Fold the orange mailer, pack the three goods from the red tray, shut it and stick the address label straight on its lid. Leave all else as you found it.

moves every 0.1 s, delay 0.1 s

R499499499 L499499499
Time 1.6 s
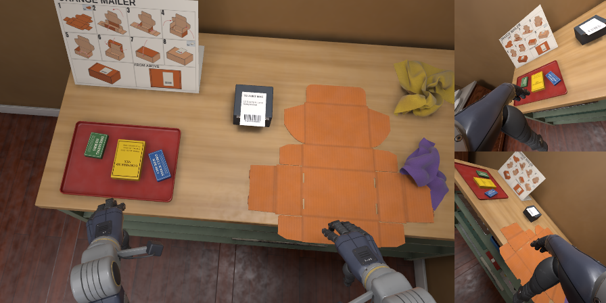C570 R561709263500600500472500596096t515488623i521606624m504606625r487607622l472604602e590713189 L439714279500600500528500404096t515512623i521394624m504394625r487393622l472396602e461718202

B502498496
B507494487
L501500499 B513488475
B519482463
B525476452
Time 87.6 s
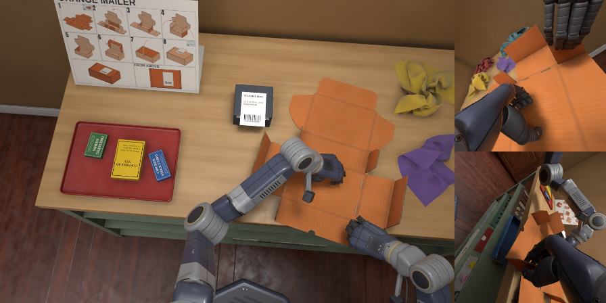C570 R591755281515591540407500535006t515533625i521555626m504552626r488555622l472555610e629748195 L572764322500600501400500498052t515488624i521420625m504421625r487420622l473417609e486741286

Rt501514496i499494498m500497498 Li500499501m500498501
Rt502524492i499490496m501494497r500495500l500497500
Rt503527488i499487494m501491495l500495500
R500499501499500501500m501490495r500495498
R503495508495500502500t503526489i499487494m500489495r501494497 Lt500498500m500497500
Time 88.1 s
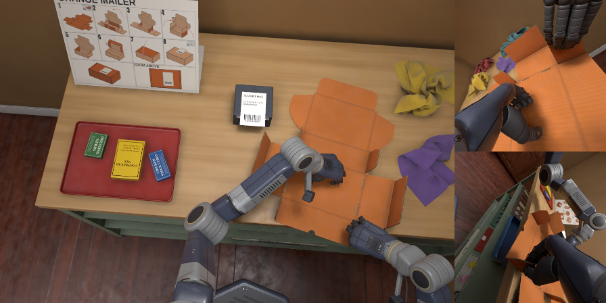C570 R591755281515590540406500535000t515538624i521551625m504551625r487550623l472551610e629748195 L572764322500600501400500498052t515488625i521420626m504421625r487420622l473417609e486741286

R505491515492500503500
R506491520490501503500 Lt500497500
R507493522490501504500t503527488 Li500498500
R508496524491501504500
R509499525491501503500 L498516499499500501500
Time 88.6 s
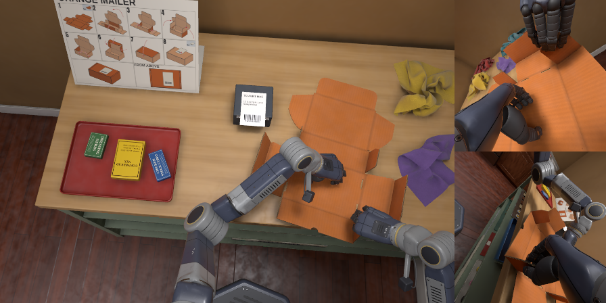C570 R593752287510596525406500535000t516537624i520549624m502549626r488549622l472548610e634740207 L572764322501600501400501498053t515487624i521420625m504418625r487420622l473417609e486741286

R509503525491501503500e502482525 Lm500501500
R508507524490501504500t500527488i500489495m503491494e500484523
R507510522490500504500
R506514521491500503500 Lm500502500
R506518519491501503500 Lm500502501
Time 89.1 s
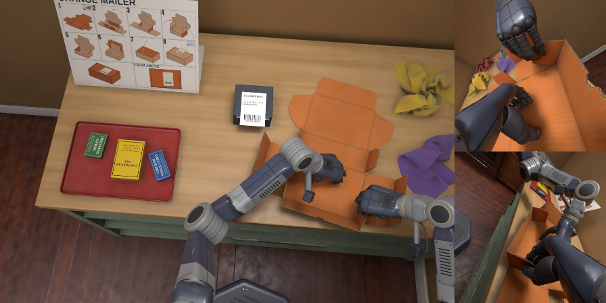C570 R596752298502600506406500535000t517537624i522549624m502549625r488548622l472548610e634730221 L572764322500600501400500498053t515487624i520419625m504418625r487420622l473417609e486741286

R506519515491501503500 Lm500503501
R504515509494500502500
R501510503 L498516499i501499500
Rt499527488m503490494r500497499 Lm499503500
hold
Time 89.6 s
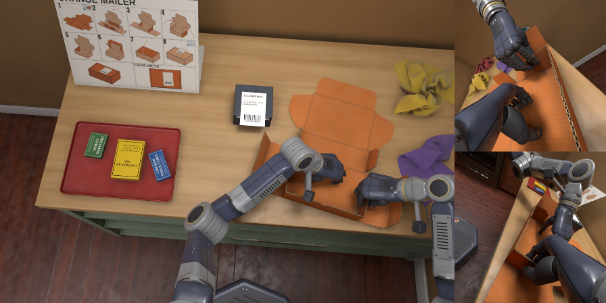C570 R598757304497600493407499536000t517537624i523549624m502549625r488548622l472548610e631726229 L572764323500600501400500498053t515487624i521420625m504419625r487420622l473417609e486741286

Rt499520492i497491496m501492496r500498499
R500506499t499507498i499497499m497497498r501500500 Lt500496501i501499501
R500505499t500499500i501501500m495501500r500501500l500501500 Lm500503501
R500504499t500498500i501502500m497502500r500502500l500503500
R500501499t500497500i501503500m499504500r500504500l500504500 Lt500496500i500499500
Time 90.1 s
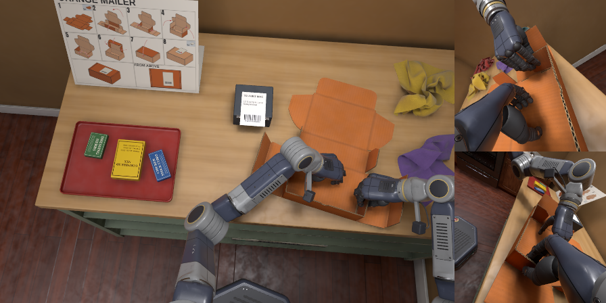C570 R598757304497600493407500536000t516536624i523550625m504550625r488548622l472549610e631727229 L572764323500600501400500498052t515487625i521420626m503421625r487420622l473417609e486741286

R500489499t500497500i501504500m499505500r500505500l499505500 Lm500501500
R499477498t499489500i500513501m500514500r500519501l498517501
R498473496t499492500i500513501m501511500r500516501l500514500
R499474499501500499500t499496500i499510501m501510500r500510499
R504480512504500498500i498505500r500503499l501506499e501484508 Lm501500500
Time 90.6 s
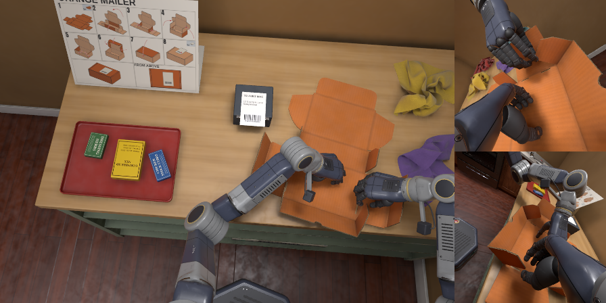C570 R598749303497600494407500536021t516526624i524562625m503563625r487565623l471564610e632724229 L572764323500600501400500498052t515487625i521420625m504421625r487420622l473417609e486741286

R508486526507500497500i498502500e498481513
R511491535509500497500e494482516 Lt500495499
R513493539510500496500i499500500
R514497540510500496500 Li499499500
R514501540509500496500
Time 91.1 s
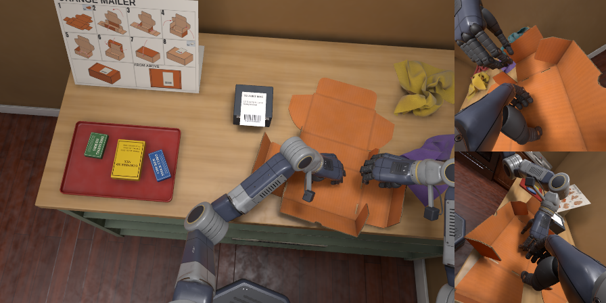C570 R603741317503600507407500536026t515526624i521567625m503567625r487568622l472570609e630715236 L572764323501600500400501498052t515487624i522419625m504420625r487420622l473417609e486741286

R513506540508500497500 Li499500500m500500501
R513508538506500498500 Lt500495501
R508507524504500498500 Lm500499501
R502503509
hold
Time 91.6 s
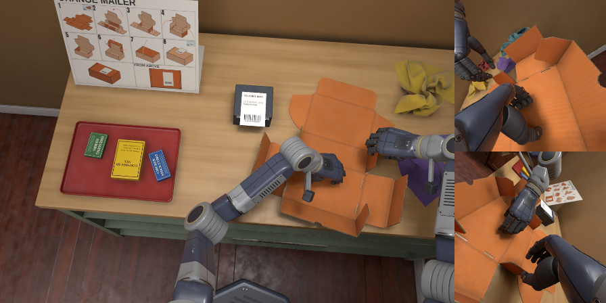C570 R610743337507598519406500535026t515526624i521567625m503567625r487568622l472570609e619706248 L572764323501600500400501498052t515487624i521419625m504420625r487420622l473417609e486741286

hold
Li500501501
Lt499495500
hold
R501502501
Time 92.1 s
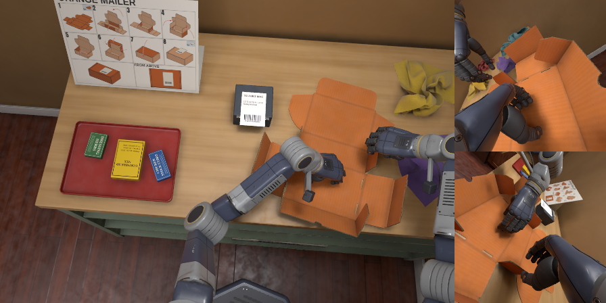C570 R610743337508598520407500536026t515526624i521567625m503567625r487568622l472570609e619706248 L572764322501600500400501498052t515487625i521419626m504420625r487420622l473417609e486741286

Li500501500m500498500
R500501501
hold
hold
R500511501t500505500i500495500m501495500r500495500l501495500 Li500501500
R500521501
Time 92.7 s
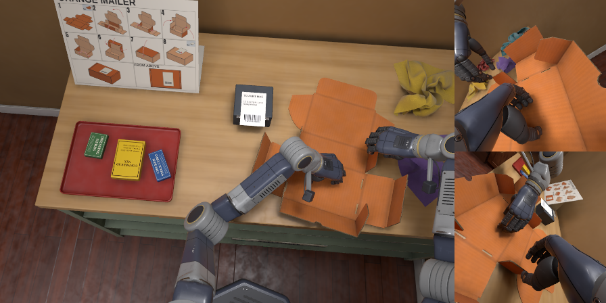C570 R610744338508598520407500536025t515526624i521567625m504567625r487567622l472570609e618706248 L572764322500600500400500498052t515487624i521419626m504419625r487420622l473417609e486741286

R501525501500499500500t500505500i500495500m500495500r500495500l500495500 Li500502500
R501522502t500505500i500495500m500495500r500495500l500495500
R500514501t500504500i500495500m500495500r500495500l500495500
Rt500505500i500494500m500495500r500495500l500495500 Li500502500
Rt500505500i500494500m500495500r500495500l500495500
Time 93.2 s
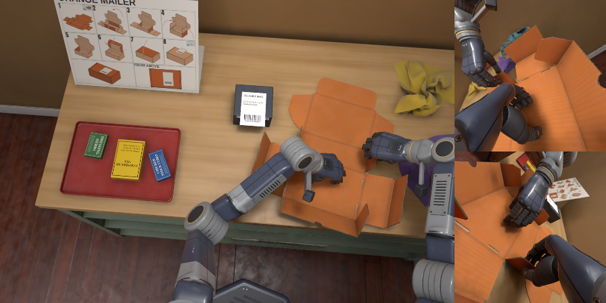C570 R610754338507598520406500535009t516534625i521558626m504558626r487559622l472561609e617710249 L572764322500600500400500498052t515487624i521419625m504419625r487420622l473417609e486741286

Rt499505500i500494500m500495500r500495500l500495500 Lm500499501
Rt499505500i500495500m500494500r500495500l500495500
Rt500502499i500498499m500499499r500494500l500493500 Lt500495500
Rt501513495i499493497m500498498
Rt503525489i499488494m500495497r501496498
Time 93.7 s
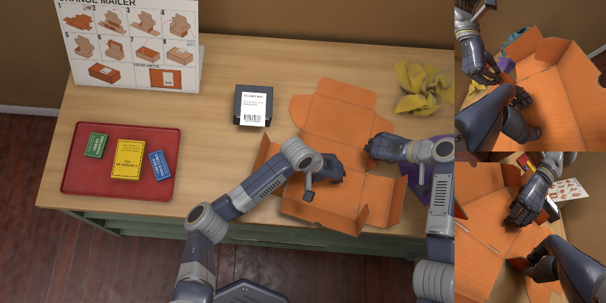C570 R610754338508598520406500535000t515537625i521551626m504553625r487552622l472552610e617710249 L572764322500600500400500498052t515487624i521419625m504420625r487420622l473417609e486741286

R498497494503499499500t504533484i499487493m500493497r501495498
R495493486507498498500e526521474
R494493481508499497500t504533484i499485492m501493497r501496498l500499500e528521469 Li500503500
R492494478508499497500r501495498
R492496477509498498500t506532484i500484493 Li500502500
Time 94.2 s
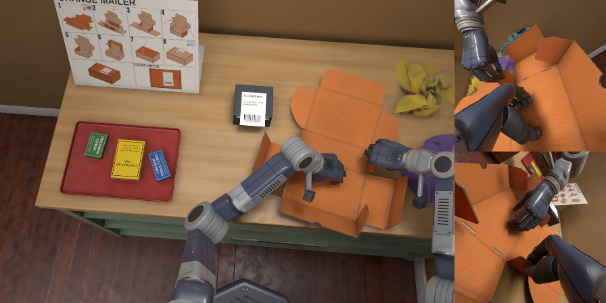C570 R609752333511595530406501533000t513539624i517551625m504552625r487551622l472550609e625717240 L572764322500600500400500498052t515488624i521420625m505420625r487420622l473417609e486741286

R491498477509498498500 Lt499494500
R491502477508498498500 Lt499493500
R491506477508498498500 Lm499499501
R492511478508498498500
R492515479507497498500 L497515501t498493500i499501500m498499501
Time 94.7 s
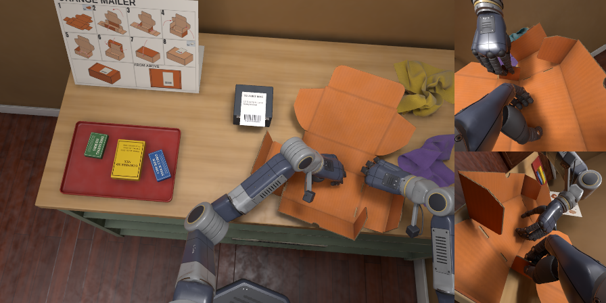C570 R605751322515586549405500530000t513539624i525551626m504551624r487550622l472549609e632731223 L572764322500600500400500499052t516488624i522421625m505420625r487420622l473417609e486741286

R492519481506497498500t508532485i494483492 L497501500500499500500
R494521484506498498500 L497483499500499499500i499501500
R496517490503499498500 L499465498500499497500t500499500i500499500
L499456497500500496500t501504500m501501499
R499508499t509532485i495481491 L499457497500500497500t501505500
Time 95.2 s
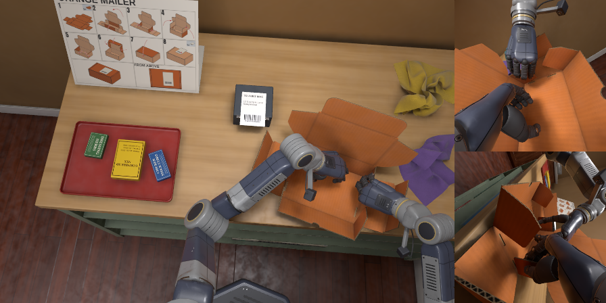C570 R602756315517578560404500527000t513539624i524552626m504551624r487550622l472549609e630743210 L572754321503600500400503498047t514482625i521421625m503418626r487420622l473417609e486739287

L499458498500500497500e502481511
L498459497500500497500e501481511
L495462496500500497500t500501500
R501507500498500501500t511531485m500492496 L486474492498502495500
L473488489497504492500
